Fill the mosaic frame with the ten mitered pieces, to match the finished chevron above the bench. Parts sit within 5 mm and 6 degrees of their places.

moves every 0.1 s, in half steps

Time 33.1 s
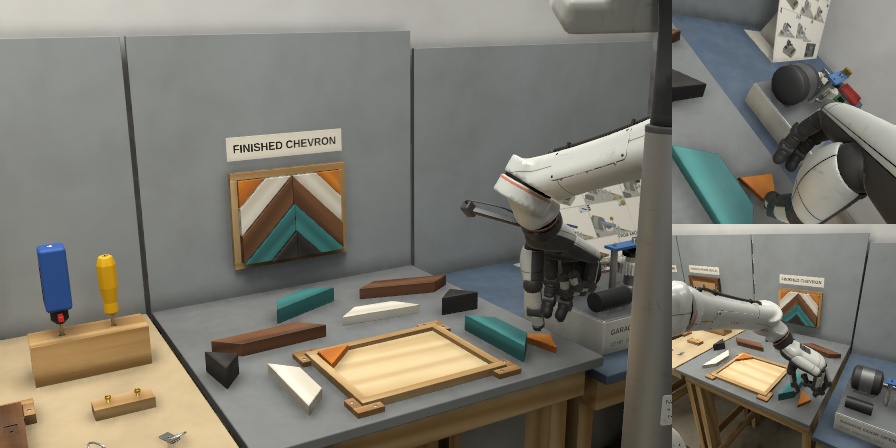C514 R591619548500600499568501573040t522536676i534597678m508598678r486557592l469556583e616527432

R500524502i500501500r500500502l501500502
R502524498
R502522498
R500516500
R502512500
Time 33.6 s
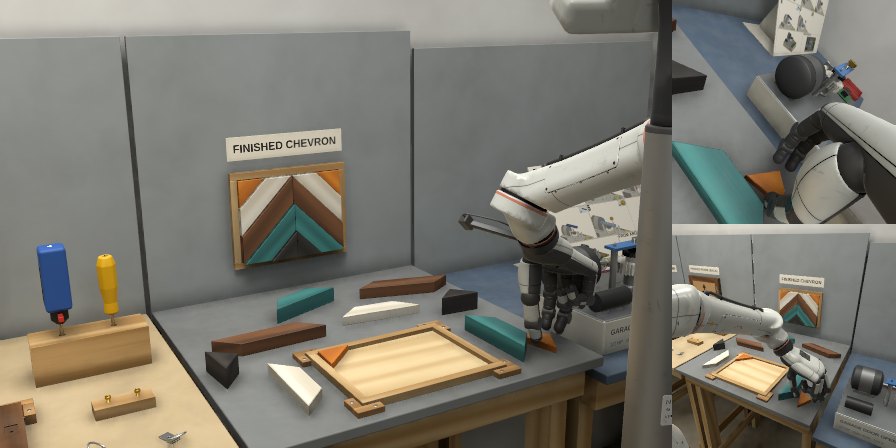C514 R590625548500600498569501572042t521535676i534598678m508598678r486557594l470556585e615527435

R508508502
R514506506
R518504506
R518504506
hold
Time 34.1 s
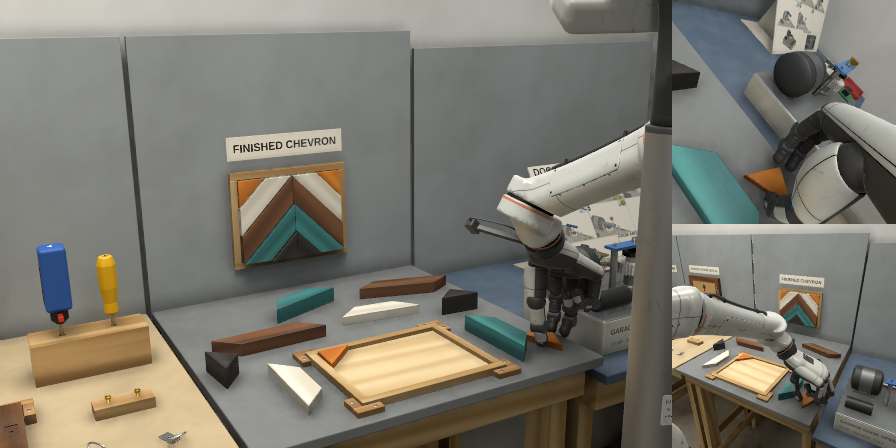C514 R594627550499600498569502572042t521535676i534598678m508598678r486557594l470556585e615527435

R500500500
hold
hold
hold
R496498500t500499500i500501500m500501500
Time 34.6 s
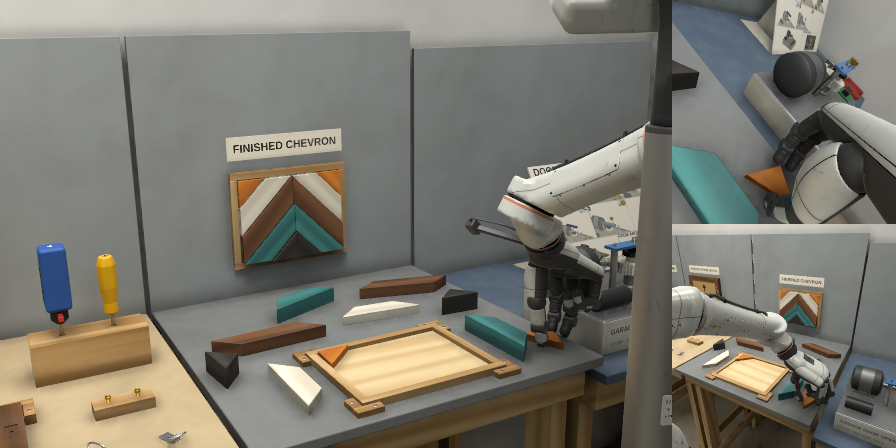C514 R594627550500600498569501572042t521535676i534598678m508598678r486557594l470556585e615527435

R492498502500502500500
R494500502
R498502502
R502504500
R502506500
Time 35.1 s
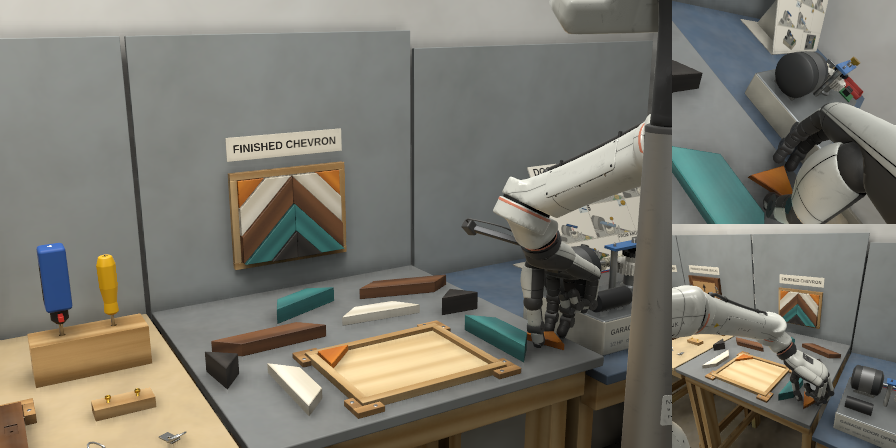C514 R593628550500600498570501571043t521534676i534599678m508599678r486557594l470556585e614526436

R500506498
R500504498
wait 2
R500506498
hold
R500508498
Ri500499500
Rt500499501
hold
Rt500501500i500497500m500498500
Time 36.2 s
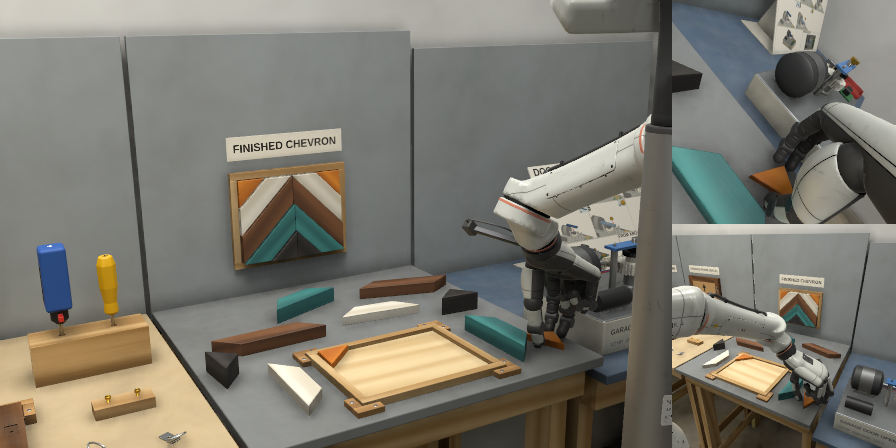C514 R592628550499600499570501571043t521535677i534599678m508599678r486557594l470556585e614526436

R502508500t500505500i500495500m500496500
Rm500496500
Ri500495500m500496500
Rt500506500i500495500m500496500
R502508498t500506500i500495500m500496500
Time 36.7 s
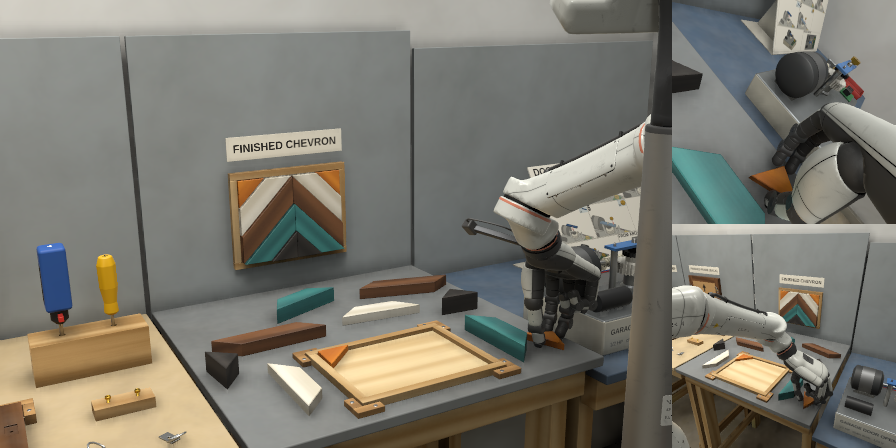C514 R592628550499600499570502571034t521538677i534593678m508593678r486557594l470556585e614526436

Rt500506499i500494499m501496500
Rt500507499i500494500m501495500
Rt500504499i500499500m500500499
Rt501506498i499499499m500500499r500500497l500500498
R502506498i499500499r500500496l500500496
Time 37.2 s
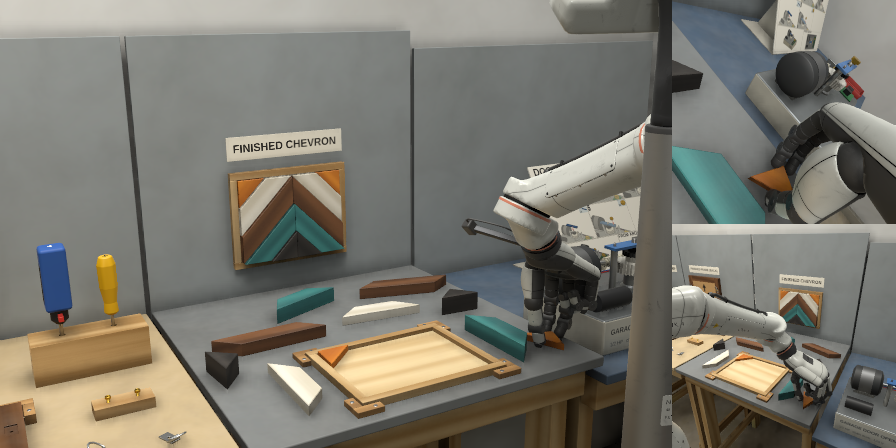C514 R592628550499600498570502571030t521539677i534590678m509591677r486557592l470556583e614526436

R502490500t501506499m500499500r500500496
R500470500r500500496l501501497
R488444500502498498500
R468432503502492498500r500501497l500501498
R430448507504484498500
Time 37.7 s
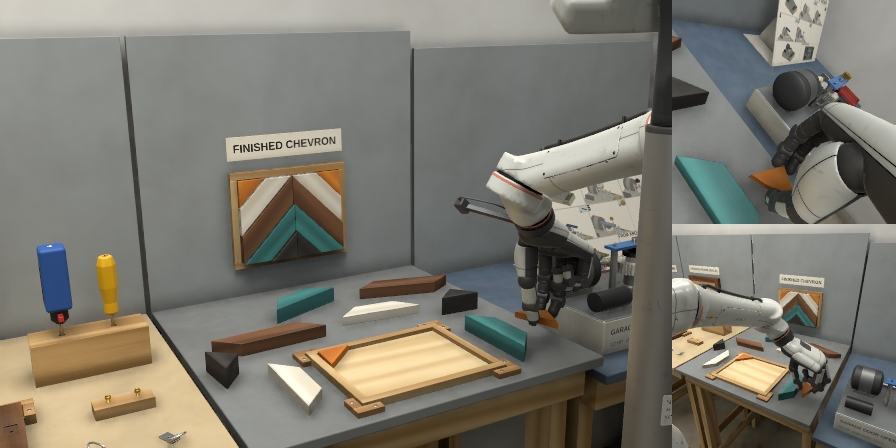C514 R587616551500600500567500574029t521541677i534591678m509592678r486558587l470557579e616527434

R394472510506476498500
R376490510506470498500
R374496510506468498500
R376504510506470498500
R378510508508472498500
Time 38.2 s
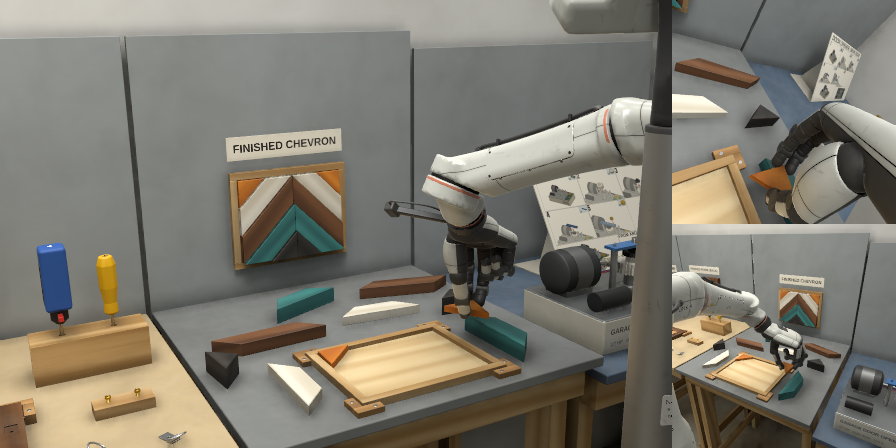C514 R554614554504600507545492589029t521541677i534591678m509592678r486558587l469557578e611526444

R396518506506476498500
R420526505504480500500
R456534503502488502500
R486534500
R500522500500498504500
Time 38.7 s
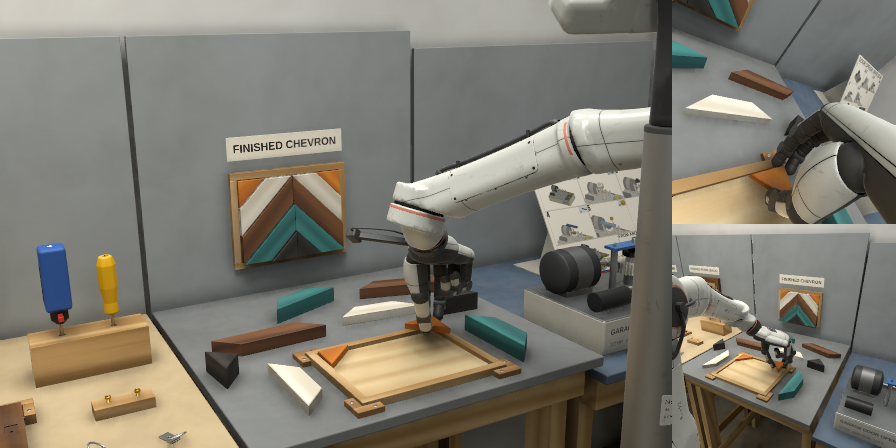C514 R540622555505599510534489593029t521541677i534591678m509592678r486558587l469557578e603527452

hold
R502498498
hold
R502500498
R504506498502500502500
R508510496504500502500
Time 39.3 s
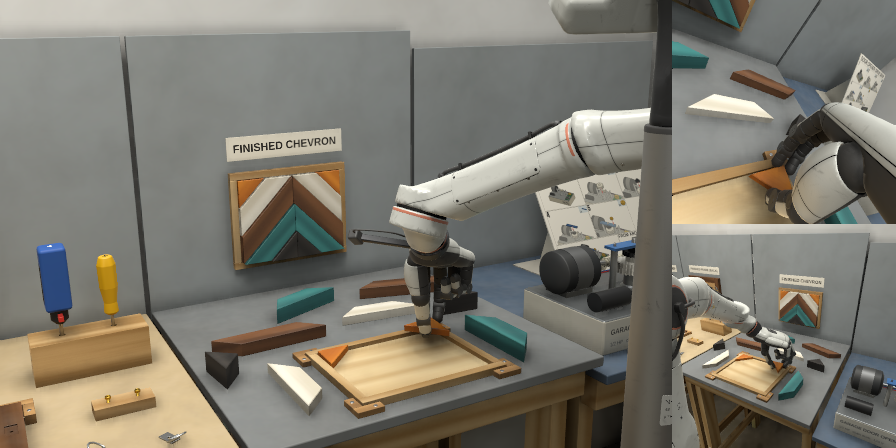C514 R540622555504599510534489594029t521541677i534591678m509592678r486558587l469557578e603526451

R508510498
R504508502
R504508506
R504504508
R504502508t499504499m500497499r499501499
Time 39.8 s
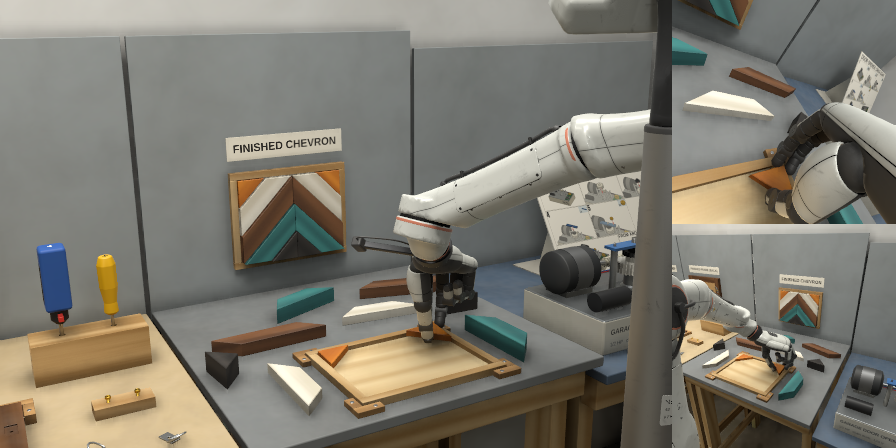C514 R541625556503599511534488593029t521541677i534591678m509592678r486558587l469557578e603526451

R502502506
R502502502
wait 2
Rt500502500i500499500m500499500
Rt500499500i500499500m500499500
Ri500501500m500501500
Rt500498500i500502500m500502500
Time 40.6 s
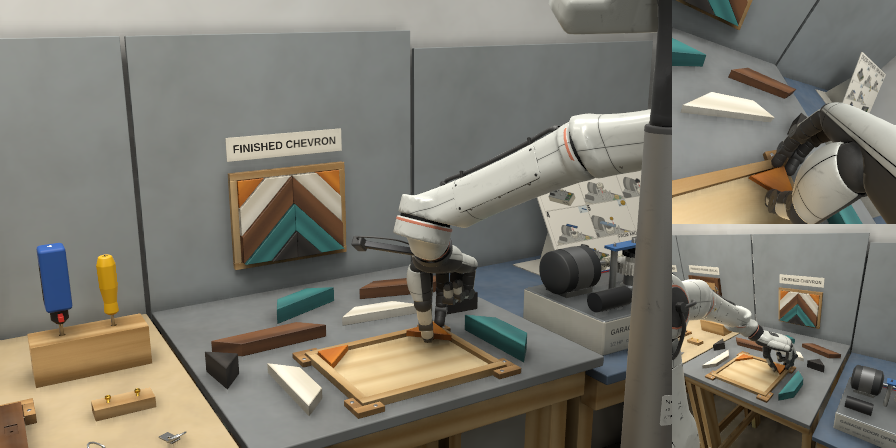C514 R541625557503599512534488593031t521539677i534591678m509591677r486559586l469557578e603527452

Rt500498500i500503500m500503500
Rt500496500i500503500m500504500
Rt500490500i500510500m500510500r500500503l500499502
Rt500488500l500500502
Rt500488500l500500502
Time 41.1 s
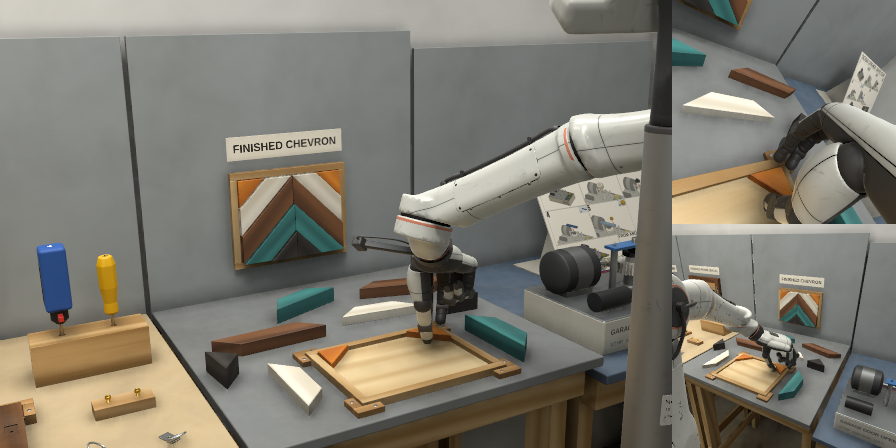C514 R541625557503599512534488593048t521532676i534601678m509602677r486558589l469557580e603527452

Rr500500503l501500502
Rt501493500r500500503l501500502
Rt501495501r500500503l501500502
Rr500499502l500499502
Rt500497501r500499502
R500492496500502500500m500500501l501499501
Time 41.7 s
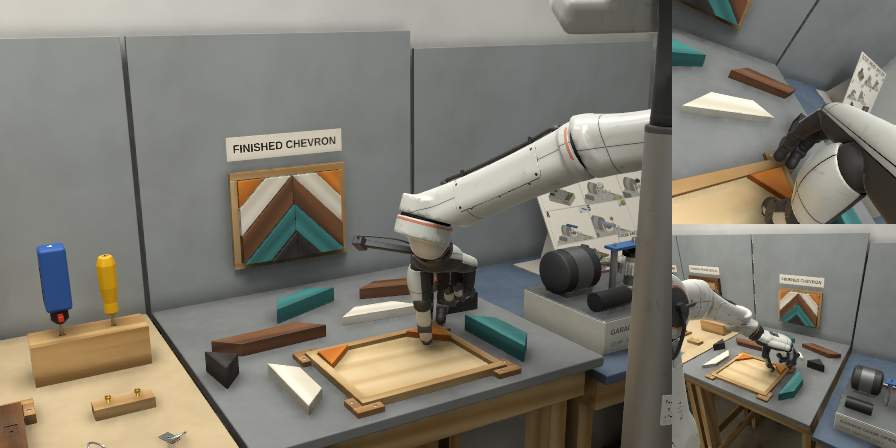C514 R541625557503599511534488593053t521528676i534602678m509603677r486557593l469556584e603527452

R498476494t500498501l501500501
R482464484500508500500t500502500
R459466465498516502500t500504500
R435476445498526504500t500504500
R417484431496532504500
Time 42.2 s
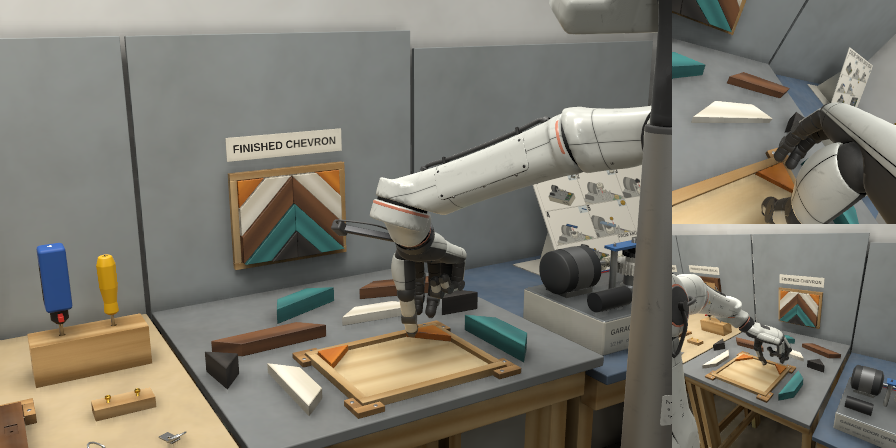C514 R532618550503599511546489588052t521529677i534602678m509603678r486557594l470556585e599527453

R405490424494536504500
R401494420494538504500
R403496418494538504500
R403500418492538504500
R403504418492538504500
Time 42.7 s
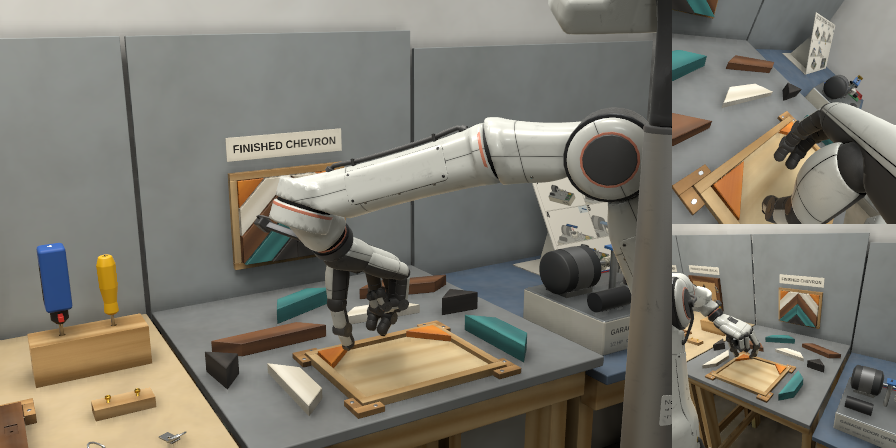C514 R506616528503600506574494567051t521531677i534602678m509603678r486557594l470556585e577534459

R405508420492536502500
R413508425494532502500
R425510435494526504500
R441512451494518504500
R459514465496510502500
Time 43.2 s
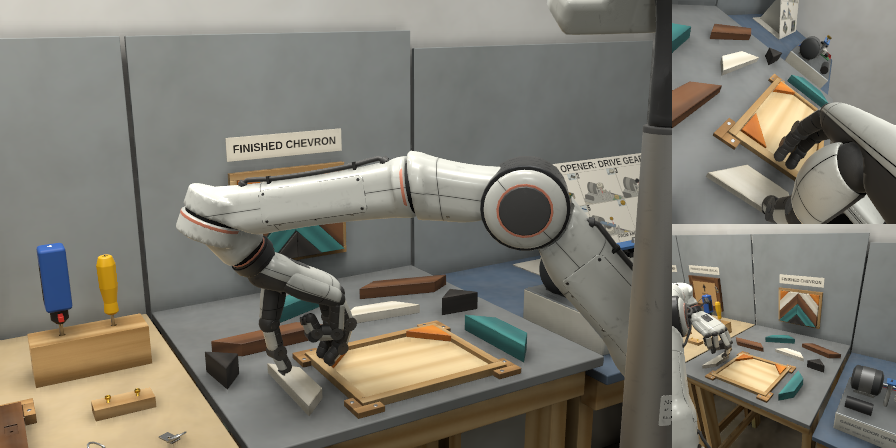C514 R483618510502600502590497544051t521531677i534602678m509603678r486557594l470556585e554548461

R476510478498506502500
R492504490498502502500
hold
hold
hold
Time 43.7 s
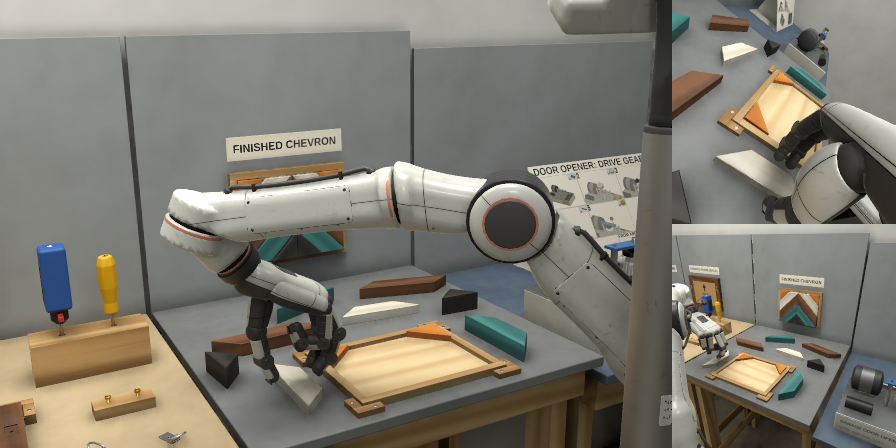C514 R480620507502600501591498542051t521531677i534602678m509603678r486557594l470556585e551551461

hold
R504502510
R508506518
R508510520
R506514514
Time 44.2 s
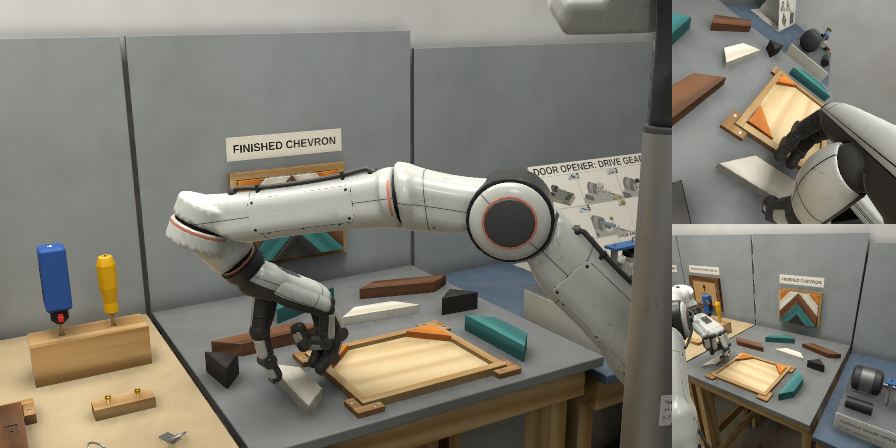C514 R481621510502600500591498542051t521531677i534602678m509603678r486557594l470556585e551551462

R504518506500498500500
R502520502
R502518500
R502514500
R502506498
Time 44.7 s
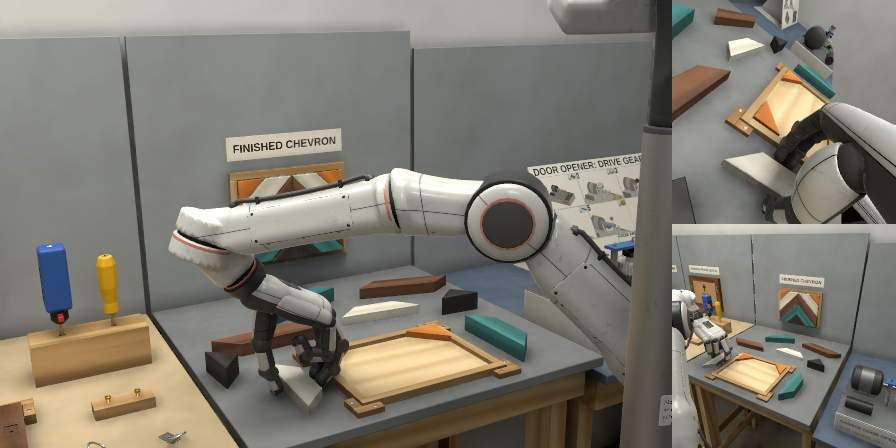C514 R481627511502600500590498543051t521531677i534602678m509603678r486557594l470556585e551551462

hold
hold
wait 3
R504496500
hold
hold
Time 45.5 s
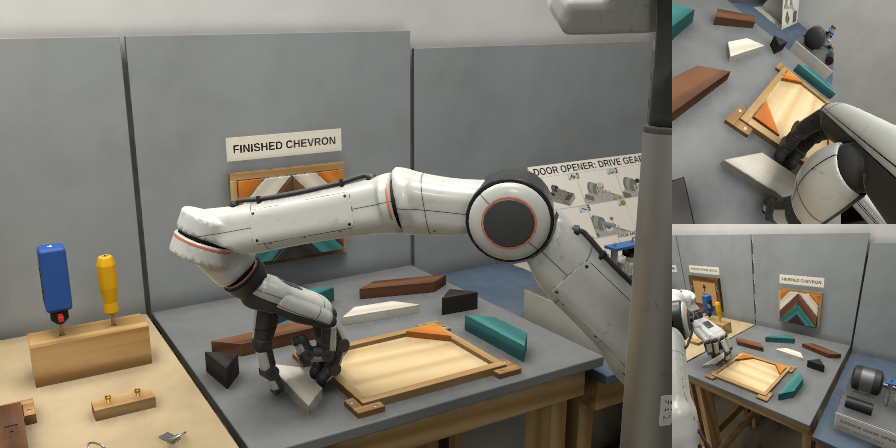C514 R482626511502600501590498543051t521531677i534602678m509603678r486557594l470556585e551551462

hold
Rt500503500i500498500m500496500
Rt500506500i500495500m500494500
Rm500494499
Rt500505499i500495500m500494499
Rt500505500i500495500m500494500
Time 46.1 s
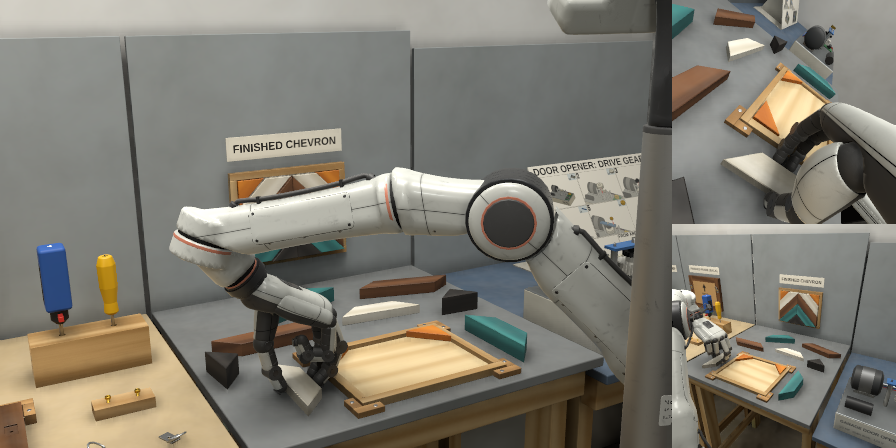C514 R482626511502600501590498543039t522536677i534597678m509596678r486557594l470556585e551551462

Rt500500499i500495500m500501500
Rt500503499i499500500m500500499
Rt500508498i499499499m500498498r500500497l500500497
Rt501512498i499497499m500495499r500500496l501500496
Rt501510498r500500496l501501496
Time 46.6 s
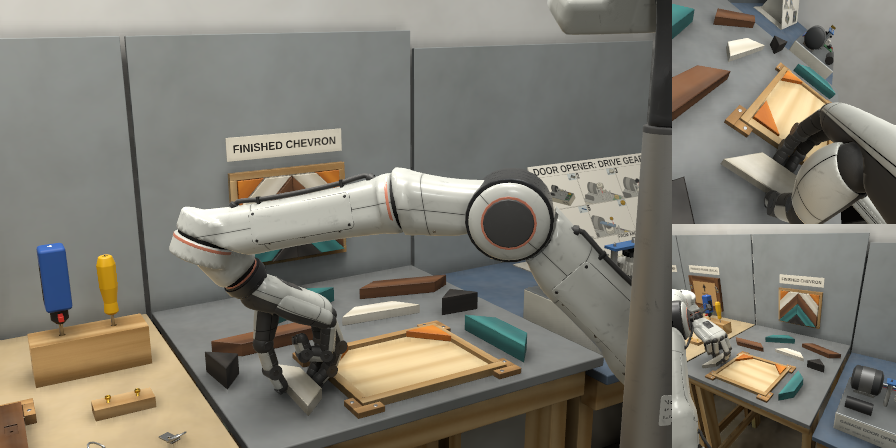C514 R481626511502600501590498543038t522537676i533596678m509596678r486557590l470556581e551551462

R502496498i500495499r500500496l501501496
R502480500r500500496
R504462502r500501496l501501497
R516444508500496500500r500501496l500501497
R532438519502488500500
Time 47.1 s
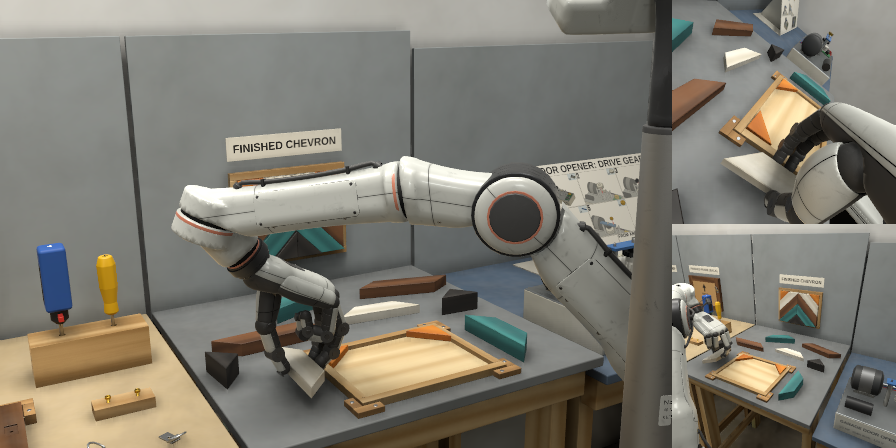C514 R484617512502600501589498545037t522537676i534596678m509596678r486558584l470558576e553549462

R561452537504476498500r500501496l500501497
R585474551504466496500
R599486558506460496500r499501497l500501497
R603490562506460496500
R603496560506460496500m499495498r499502498
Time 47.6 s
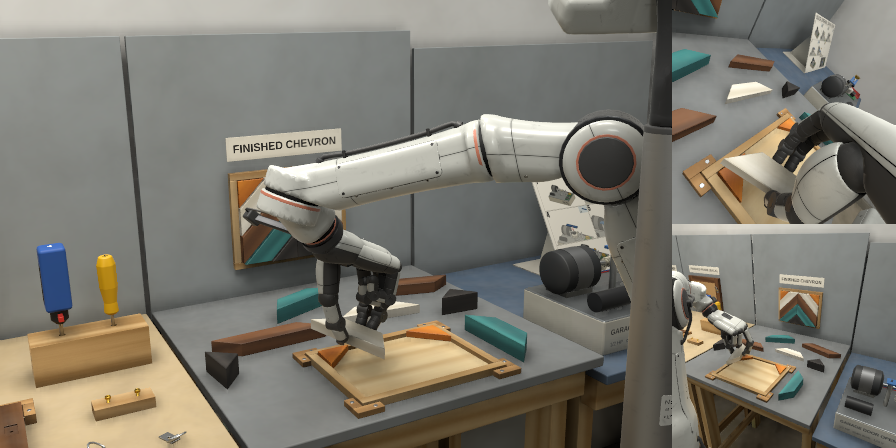C514 R508612527503600505569494573037t522537676i534596678m509596678r486559580l469559573e578533458

R605502562508458496500
R605504560508458494500
R601506558508462494500
R585512551508468494500
R567522539506474494500
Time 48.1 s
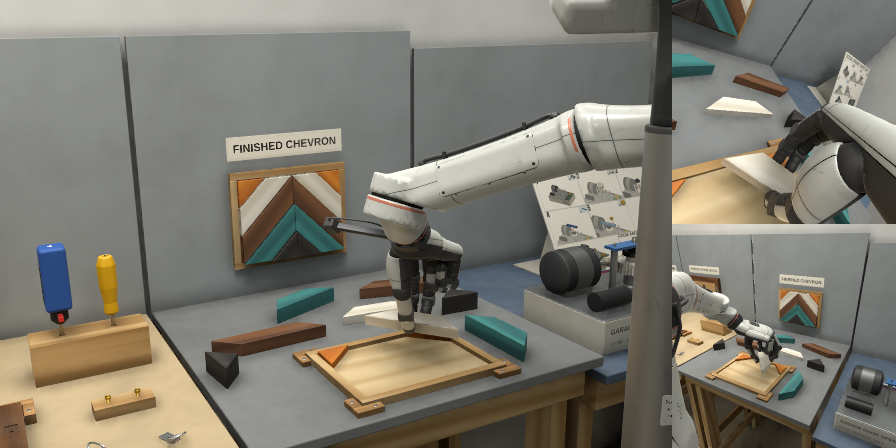C514 R533615543504599511538488592037t522537676i534596678m508595678r485560579l469559572e604526449

R540530523504484496500
R518532508
R504522500
R500508500502500500500
hold
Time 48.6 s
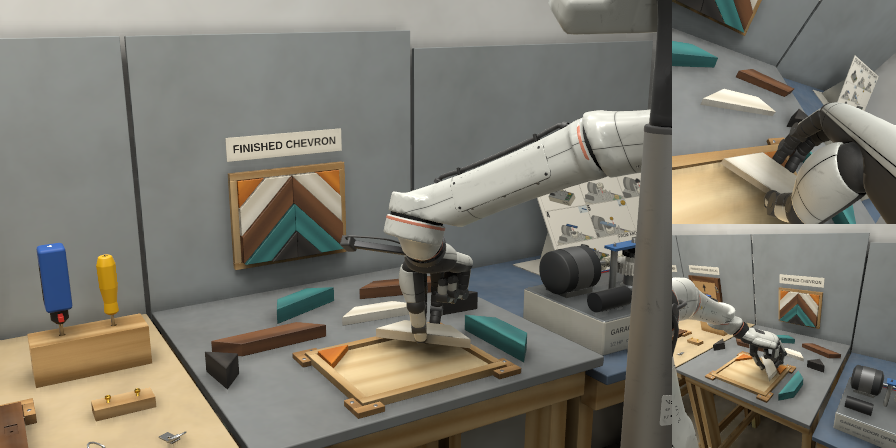C514 R537621545505599513533486593037t522537676i534596678m508595678r485560579l469559572e606526448

hold
R504504502502498500500
R504510506502496498500
R504514506
R502512506
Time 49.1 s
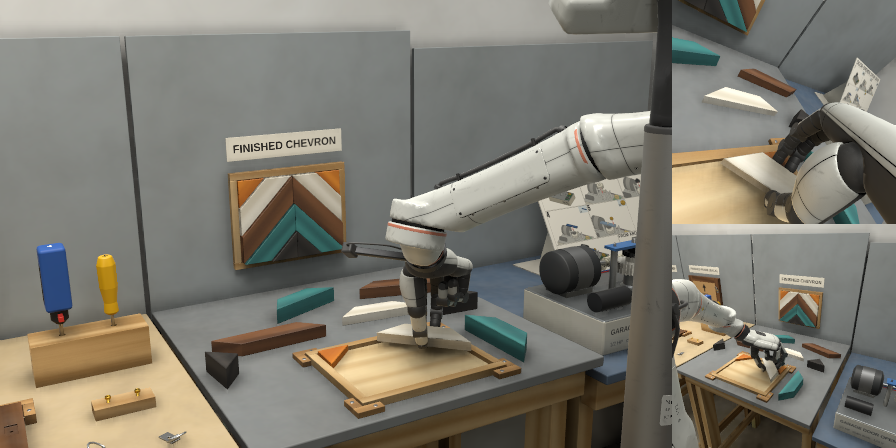C514 R537623546506599514532485594037t522537676i534596678m508595678r485560579l469559572e606526448

R504508506
R504502508
R504502508
hold
R504502502
hold
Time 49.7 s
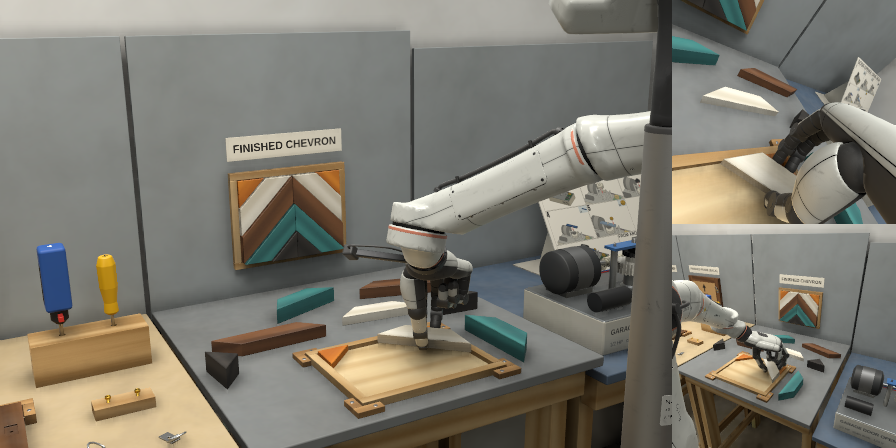C514 R537624548505599514532485594037t522537676i534595678m508595677r485560579l469559572e605526449

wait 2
R502500502t500505499i500498499m500498499
R504500504t500501500i500499500m500499500
R504500506t500499500i500501500m500501500
R504498506t500499500i500502500m500502500
R504498504t500499500i500503500m500503500
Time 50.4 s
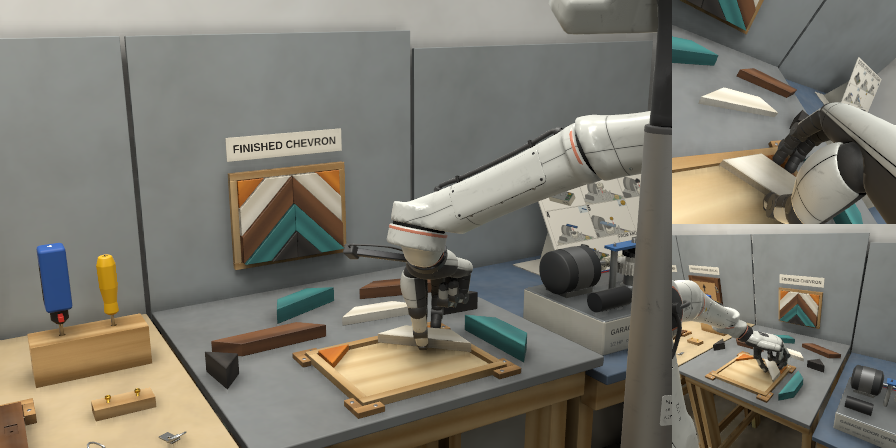C514 R538624549505599514532485594041t522534677i534596678m508596677r485560579l469559572e604526449

Rt500498500i500504500m500504500
R502496498t500497499i500504500m500504500
R500492496t500497499
R500478498t500498500m500502500r500499502l500499502
R500466506500496500500i500501500r500499505l501498505
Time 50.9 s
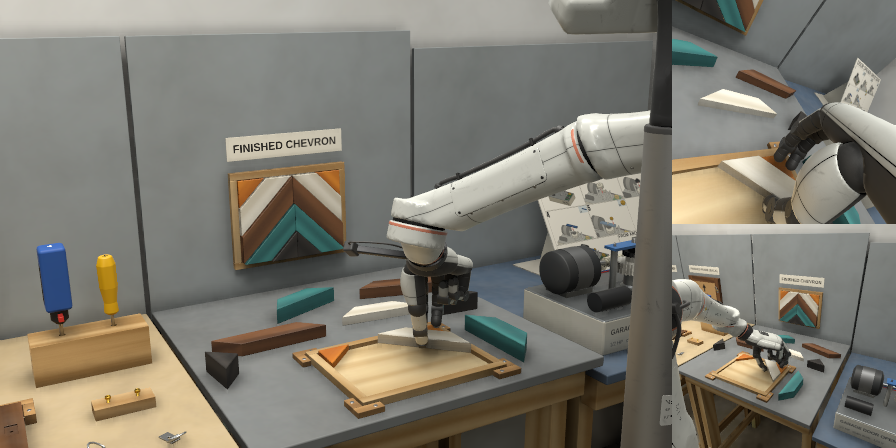C514 R538622549505599514532485594049t522531676i534601678m509601677r485560580l469559573e605526449

R492464530496484500500r501499505l500498504
R481472556494472500500m500501500r501498509l501498507
R473484578492462498500l500500505
R469490592490456500500r499499506l501500504
R470496600490454502500r499500503l501500502
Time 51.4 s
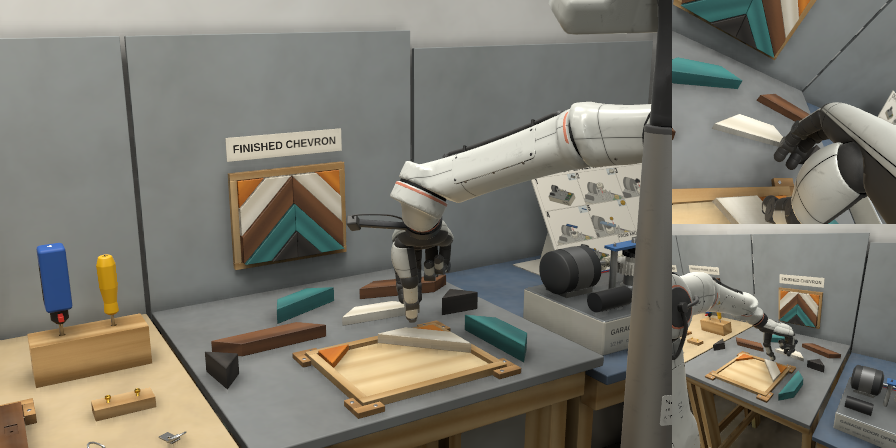C514 R531616565503600507504493600051t522530676i534602678m509602677r486557591l469557581e601527455

R470502598494454504500r500500503l501500502
R473506586496458504500r500500502l500500502
R479508570498466504500l500499502
R487512548500478504500
R494516526502488504500
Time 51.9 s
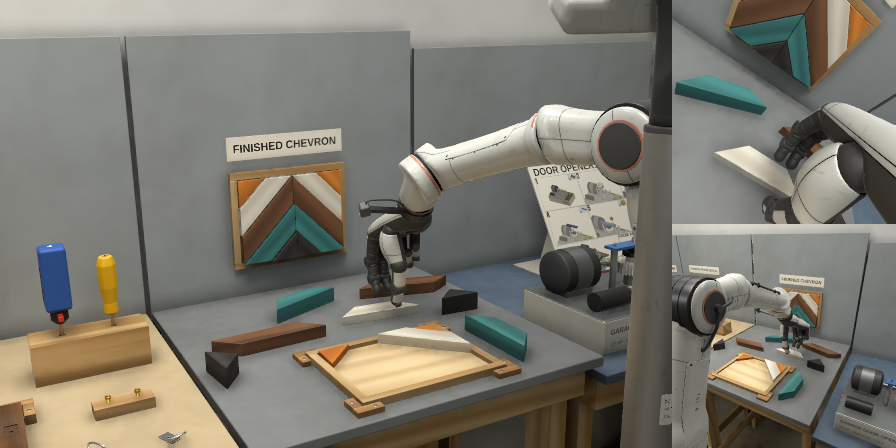C514 R524618586501600501470499595051t522530676i534602678m509602677r486557594l469556584e593531470

R498510510
R502502502l501500500
hold
R502498498500500502500
hold
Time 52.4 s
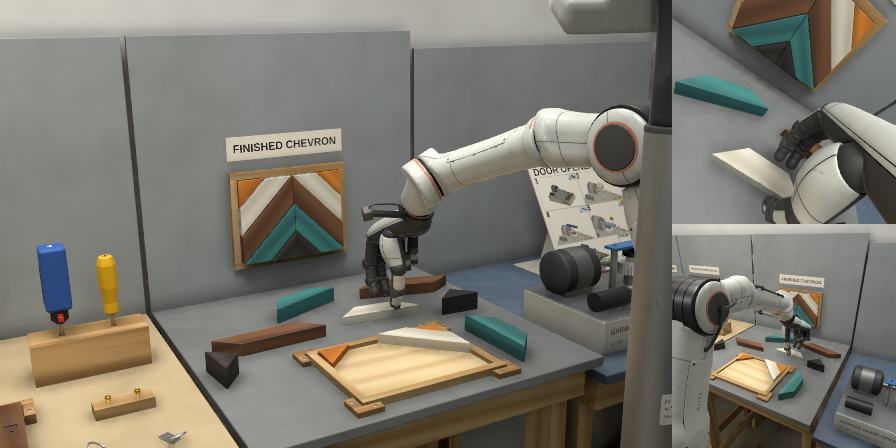C514 R524620588499600502468498595051t522530676i534602678m509602677r486557594l470555584e593532472

hold
R492502500
R480506504
R478510504500498500500
R484512502
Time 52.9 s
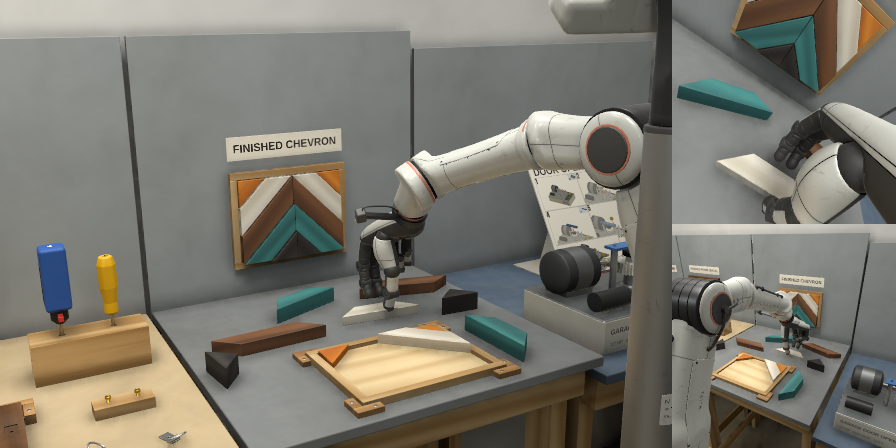C514 R520622588499600502467498594051t522530676i534602678m509602677r486557594l470555584e591533474

R492514500
R498518500
R502518498
R504512498
R504506498
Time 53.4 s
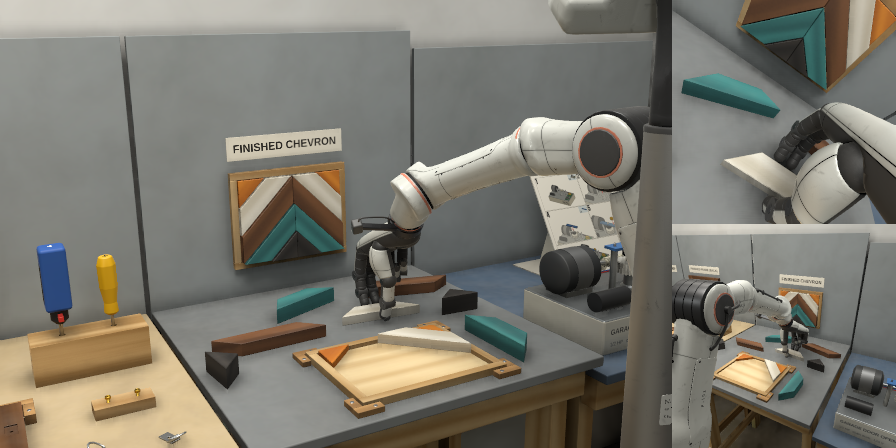C514 R519626589499600502467498594051t522530676i534602678m509602677r486557594l470555584e590534475

hold
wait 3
Rt500502500i500499500m500498500
Rt500505500i500496500m500496500
hold
Rt500504500i500496500m500496500
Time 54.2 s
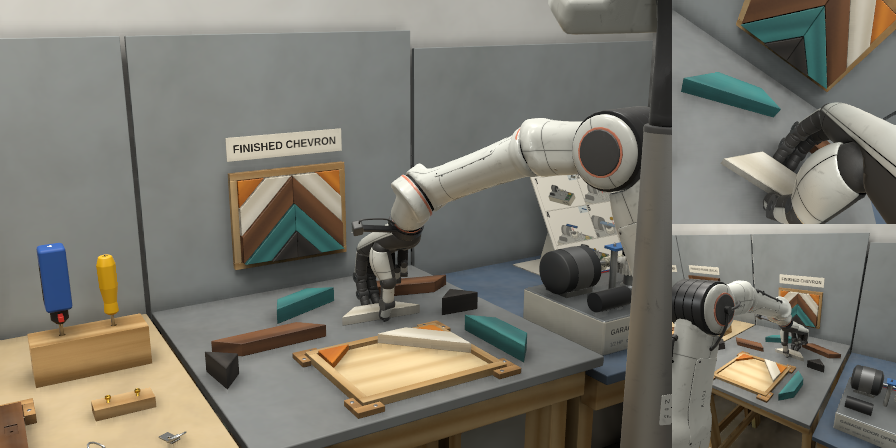C514 R519627589499600502467498594042t522535676i534598678m509598677r486557594l470555584e590534475

Rt500503500i500496500m500496500
Rt500503500
Rt500499500i500501500m500501500
Rt500503499i499500500m501500500r500500499
Rt500507498i499498499m500498499r500500496l500501497
Rt500510498i499496499m500496499l501501496
R502494498t500508499r500500496
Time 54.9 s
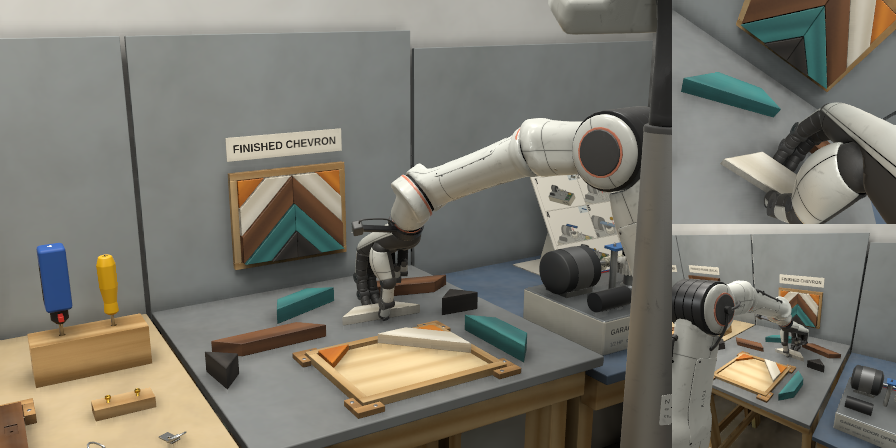C514 R519627589499600502467498594038t522537676i533597677m509597677r486557591l470556582e590534475

R502480498m500496499r500500496l501501496
R502464496i500496500m500495499r500500496
R500448484500494502500t501508499i500495500r500501496l500501497
R495442466500484502500i500495499r500501496l500501497
R489454438502472504500t501509498i500495499m500495499r500501496l500501497
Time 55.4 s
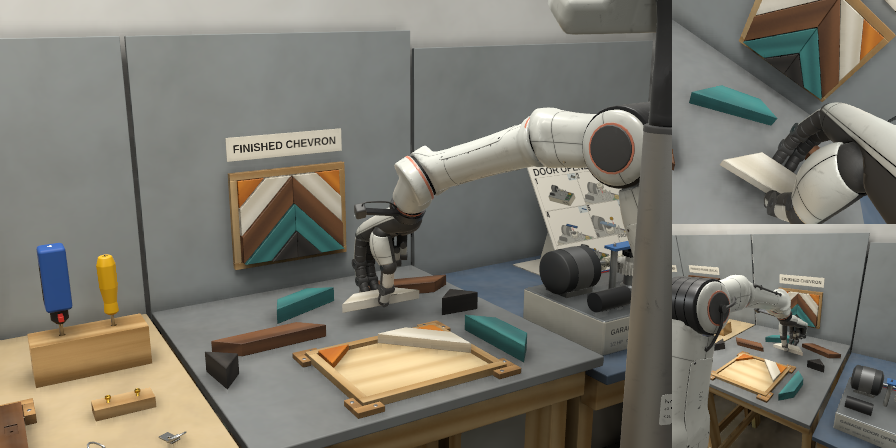C514 R518617585498600502462497592038t522537677i533596678m509596678r486558585l470558577e593532471

R485476412502462506500
R484488398502456506500r500501497l500501497
R482492392502454506500
R480496392502454508500r499502498
R480500392504454508500
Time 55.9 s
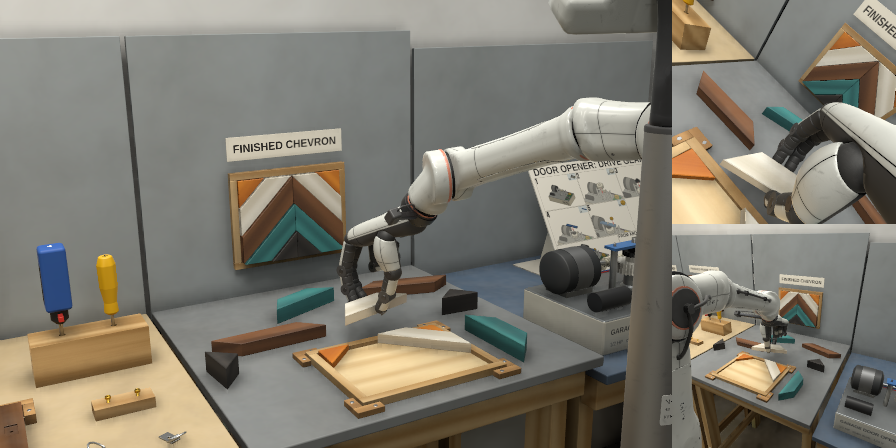C514 R512613559491600505429491569037t522537676i534596678m509596678r486559580l469559573e603527455

R482504396504454506500
R482506402502456506500r500502499
R485508414502462506500
R489510432502470504500
R493516454498480502500
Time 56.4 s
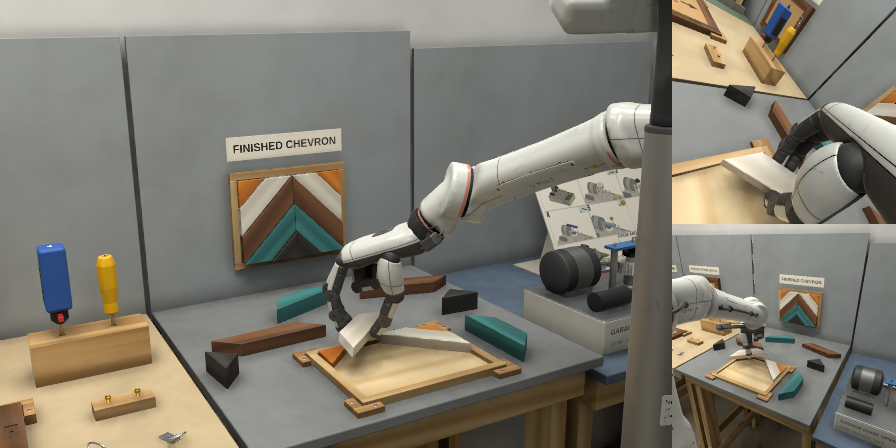C514 R507615535485599507409484538037t522537676i534596678m509596678r486561580l469559572e610526445

R496520474498490502500
R500516490498496502500
hold
hold
R502498498498500500500
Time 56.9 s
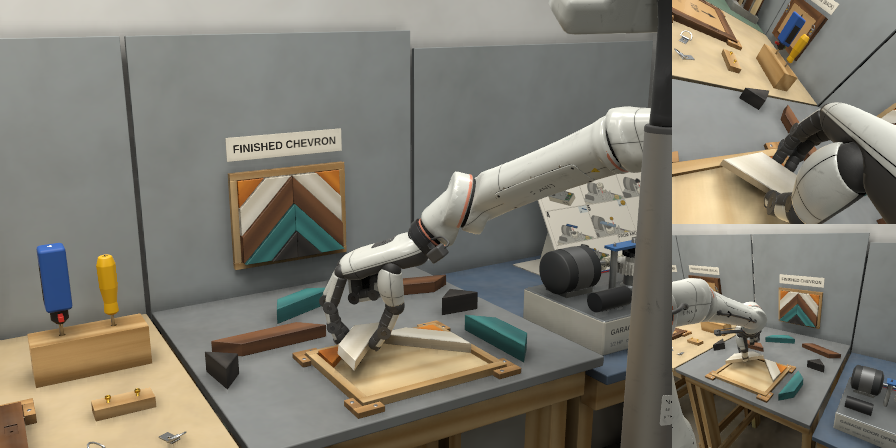C514 R506618531484599506407483534037t522537676i534596678m509596678r486561580l469559572e610526445

hold
R502500500
R500510502
R498520502
R498526502
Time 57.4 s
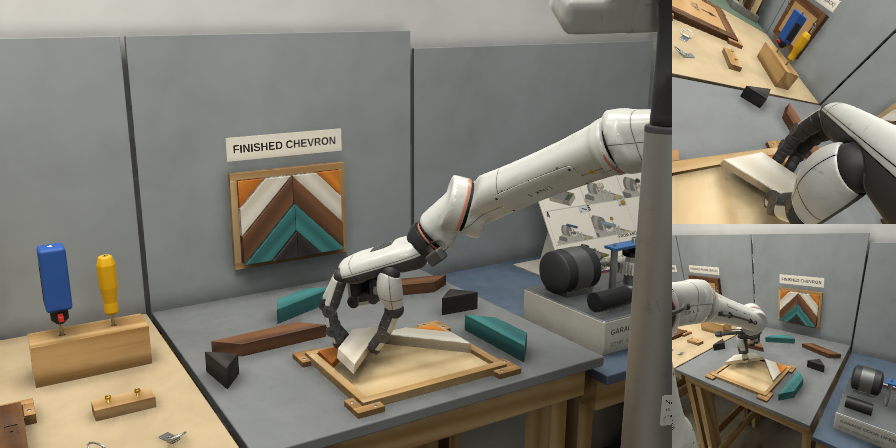C514 R506620532484599505407483534037t522537676i534596678m509596678r486561580l469559572e609526447

R498524502
R494514502
R492504502500500500500
R494502502
R498504502
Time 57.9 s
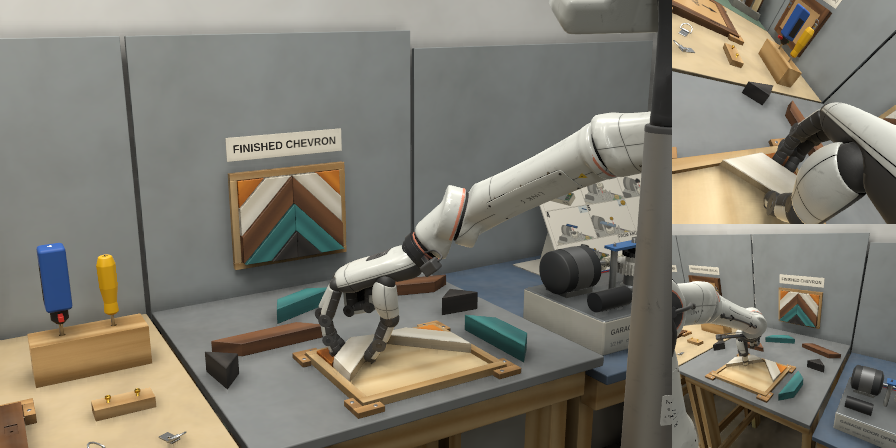C514 R504624532484599505407483534037t522536677i534595678m509595678r486561580l469559572e607526449

hold
hold
R504504500
R508504498
hold
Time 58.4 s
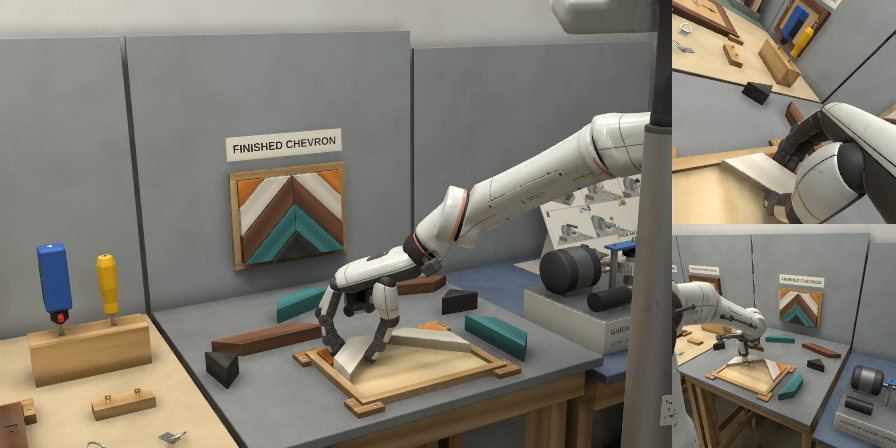C514 R504624532484599505407483534038t522536676i534595678m509595678r486561580l469559572e607526449

hold
hold
R500504500t501505499i500498499m500498499
R498502502t500501500i500500501m500499500
R496502502t500499500i500501500m500501500
R494502502t500499500i500503500m500503500
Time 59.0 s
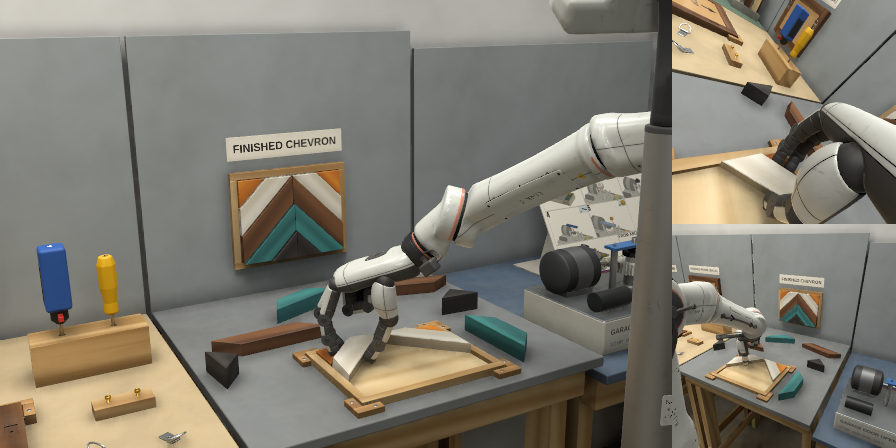C514 R503624533484599505407483534040t522534677i534595678m509595677r486561580l469559572e606526449

R494502502t500499500i500504500m500504501
Rt500498500i500504501m500504501
R502498500t500496500i500506501m500508501r500497504l501498503
R506494498t500497500i500506500m500509501r500496505l501496505
R504478500r500497509l501497507
